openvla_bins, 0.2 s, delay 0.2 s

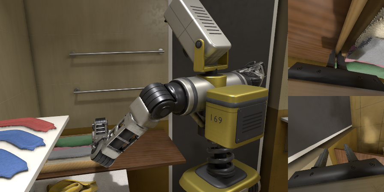R 306 93 1275, -8 68 73, 17 73 -66, 50. L -231 287 1182, -7 70 71, -98 7 -16, 7. Base. Camera 571, -3 -97 -23

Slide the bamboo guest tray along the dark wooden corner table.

128 128 128 128 128 128 117 122 128 127 128 128 128 0 128 128 128
